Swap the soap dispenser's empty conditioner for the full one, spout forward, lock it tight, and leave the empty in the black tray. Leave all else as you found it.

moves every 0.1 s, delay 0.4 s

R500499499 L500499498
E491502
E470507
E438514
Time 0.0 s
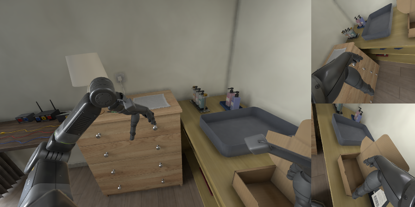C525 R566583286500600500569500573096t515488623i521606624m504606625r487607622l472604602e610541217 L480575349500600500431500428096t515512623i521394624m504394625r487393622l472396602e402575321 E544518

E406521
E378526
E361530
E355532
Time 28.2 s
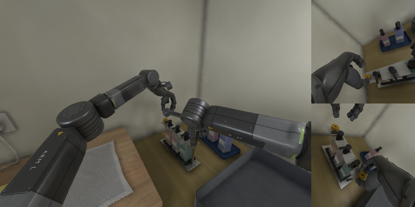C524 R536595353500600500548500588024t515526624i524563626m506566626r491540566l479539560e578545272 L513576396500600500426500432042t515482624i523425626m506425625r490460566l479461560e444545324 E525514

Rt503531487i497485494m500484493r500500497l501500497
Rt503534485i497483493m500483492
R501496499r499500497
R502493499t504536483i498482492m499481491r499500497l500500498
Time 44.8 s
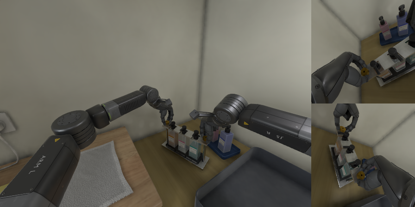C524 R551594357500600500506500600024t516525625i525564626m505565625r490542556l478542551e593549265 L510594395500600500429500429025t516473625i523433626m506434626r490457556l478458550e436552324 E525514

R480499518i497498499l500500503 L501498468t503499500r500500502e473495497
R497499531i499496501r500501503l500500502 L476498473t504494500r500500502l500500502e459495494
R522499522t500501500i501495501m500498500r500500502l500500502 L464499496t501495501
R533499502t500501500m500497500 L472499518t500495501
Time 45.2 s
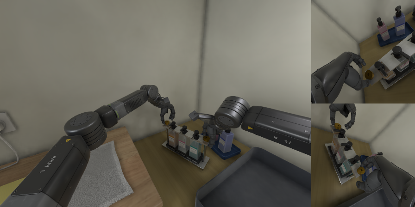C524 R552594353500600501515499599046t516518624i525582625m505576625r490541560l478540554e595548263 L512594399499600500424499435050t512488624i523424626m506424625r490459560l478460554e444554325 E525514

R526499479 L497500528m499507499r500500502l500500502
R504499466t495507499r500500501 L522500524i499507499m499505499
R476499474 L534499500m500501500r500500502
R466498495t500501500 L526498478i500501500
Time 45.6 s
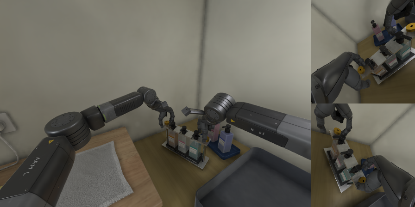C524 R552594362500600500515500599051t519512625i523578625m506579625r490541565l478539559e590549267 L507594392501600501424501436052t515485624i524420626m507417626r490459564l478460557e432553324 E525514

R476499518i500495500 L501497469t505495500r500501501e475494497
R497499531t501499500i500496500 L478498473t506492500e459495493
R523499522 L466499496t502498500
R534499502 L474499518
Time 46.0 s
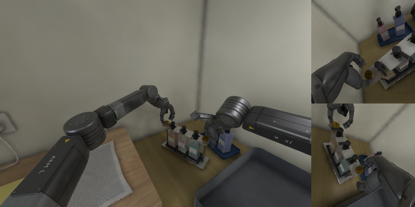C524 R552594353500600501516499599046t514518624i524581625m506577625r490540566l478539559e595548263 L511595399499600500424499435048t510487624i524424625m506424625r490459565l478461559e442554325 E525514

R525499479t497502500i500501500 L498500528t499501500
R504499466t494507500i500501500 L521500524m499505499
R477498475t498503500 L534499500m499501500
R467498495t500501500 L526498479
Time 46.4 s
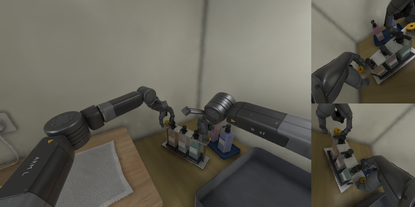C524 R550594362500600500515500599046t518515624i524576625m506577625r490540566l478539559e587549269 L508594391500600501424501435047t516482625i524424626m508417626r490460566l478461559e431552323 E525514

R475499518i500495500 L502497469t505495500m500499500e475493496
R497499531i500496500 L477498474t506492500
R523499523 L465499496t502497500
R534499502i501500500 L474500518
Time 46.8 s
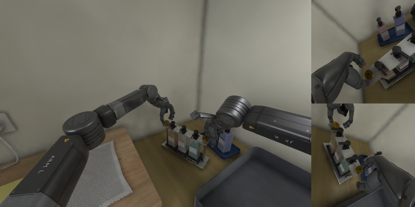C524 R552594353500600501516499599046t514518624i523581625m506577625r490540566l478539559e595548263 L511594399499600500424499435048t510487624i524424626m506424625r490460566l478460559e442553325 E525514

R526499478i500501500 L498500527t499501500m499508499
R504499466t493507499 L522500524m500505499
R477499475t498502500 L534498501i499503500m500501500
R467498495 L526499478e505495500
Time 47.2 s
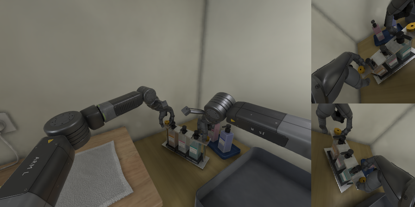C524 R550594362500600500515500599046t518516625i524576625m506577625r490540566l478539559e587549269 L508594391500600501424501435047t516482624i524423626m507416626r490460566l478460559e431552323 E525514

R476499518i500495500 L501498469t505495500e475494497
R497499531t501500500i500496500 L477498474t506492500e461497494
R523499522 L466498497t502497500e473501496
R534499502i501500500 L474499518t500499500i500499500
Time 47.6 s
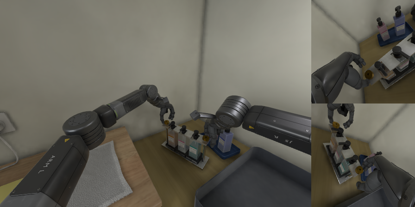C524 R550594353500600501516499599047t514518624i524581626m506578626r490540566l478539559e592547265 L512594398499600500424499435050t509489624i523424626m506424625r490460566l478460559e441552325 E525514

R526499479i500501500 L498500527t499501500m499508499
R504499466t494507500 L522500524i499507499
R476499475t498502500 L535499501m500501500
R467498495 L527498478i500501500
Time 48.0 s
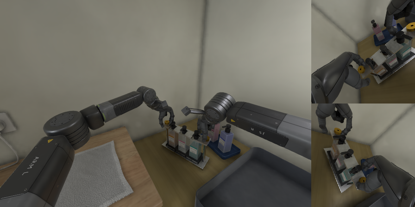C524 R551594362500600500515500599048t520513625i524576626m506577625r490540566l478539559e590549267 L507594392501600501424501436049t516482624i525420626m507417626r490460566l478460559e432552323 E525514

R476499518i500495500 L502498468t505496500
R498499531t501500500i500496500 L477498473t506492500e460496494
R523499523 L466499497t502497500e472498495
R533499502i500500499 L474499519t500499500
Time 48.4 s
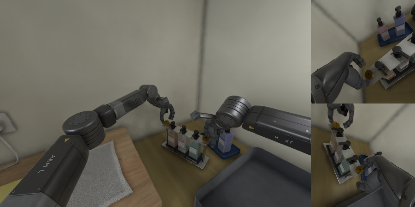C524 R552594353500600501516499599046t514518625i524581626m506577625r490540566l478539559e595548263 L511594399499600500424499435048t511487624i524424625m506424625r490460566l478460559e442553325 E525514

R525499479i500501500 L498500528m499508498
R504499466t494507499 L522500523i498507499m500504499
R477499475t498502499 L535499500m500501500
R467498495 L527498479
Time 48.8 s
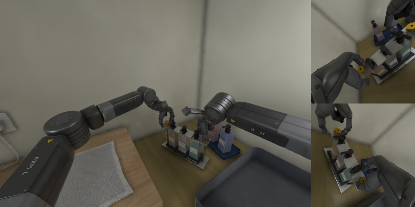C524 R552594362500600500515500599049t520512625i524575626m506577625r490540566l478539559e590549267 L507594392501600501424501435049t516482624i525420626m507417627r490460566l478460559e432552324 E525514

R476498518t500499500i500495499 L502498469i500499500m500499500
R498498531 L477498473t505492500e460495494
R523499523 L466499496t501498500
R533500502 L475499518
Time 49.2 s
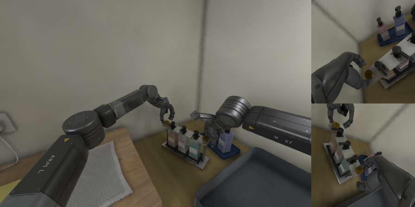C524 R552594353500600501516499599046t515518624i524581626m506577625r490540566l478539559e595548263 L511594399499600500424499435047t511487624i523424625m506424625r490460566l478460559e442553325 E525514

R525500478t497503500 L499500528m499509499
R504500466t495507500 L522500525i499507500
R477498475t499503500 L534499500m500501500
R467498495t500501500 L526498478i500501500
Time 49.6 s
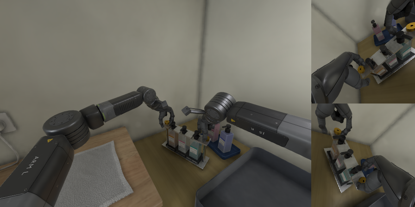C524 R551594362500600500515500599050t520512625i523576625m506577625r490540566l478539559e590549267 L507594392501600501424501435049t515482624i525419625m507417626r490460566l478460559e432552323 E525514

R476498518i500495500 L502498468e475494497
R497499531 L478498473t506493500e461495494
R523499523 L466499496t502498500e471501495
R534499502 L474498519t500499500e498505500
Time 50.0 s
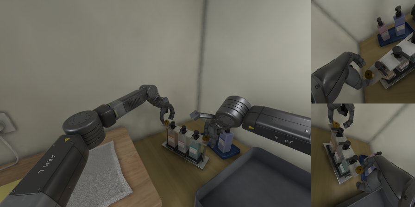C524 R550594353500600501516499599047t515518624i524581625m506578626r490540566l478539559e592548265 L512594398499600500424499435050t509489624i524424625m506424625r490460566l478460559e441552325 E525514

R526499478 L498500528t499500500m499508499e529505506
R504499466t494507499 L522500524i498507500m500505499
R477499475t499502500 L534499500m500501500
R467498496 L527498478
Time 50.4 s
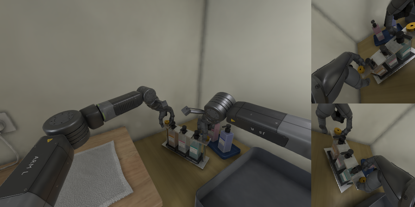C524 R550594362500600500515500599046t518515625i523576625m506577625r490540566l478539559e587549269 L507594391500600501424501435048t516483624i524423625m507416626r490460566l478460559e431551323 E525514

R474498518 L502498468i500499500m500499500
R497499531 L478498473t506492500i500499500
R523499522 L466499497t502498500e472500495
R534499502 L474499519
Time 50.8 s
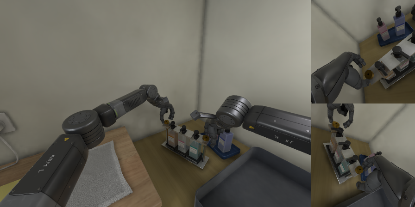C524 R552594353500600501516499599046t514518624i523581626m506577625r490540566l478539559e595548263 L511594399499600500424499435047t511486624i523424625m506424625r490460566l478460559e442552325 E525514

R526499479 L498499528t499501500m499508499
R504500466t494507499 L522500523i498507499
R477499475t499502499 L534499500m500501500
R467498495 L526498478i500501500
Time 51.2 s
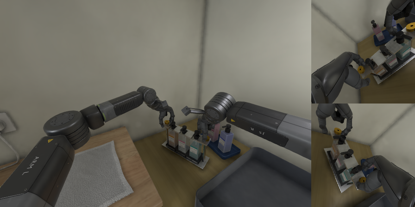C524 R550594362500600500515500599046t518515625i523576625m506577625r490540566l478539559e587549269 L508594391500600501424501435048t516482624i524423626m507416626r490460566l478460559e432551323 E525514

R474498518 L501498469t505495500e475494497
R497499531 L477498473t506492500e460495494
R523499522 L466499496t502497500e472501496
R534499502 L474499518e497505500
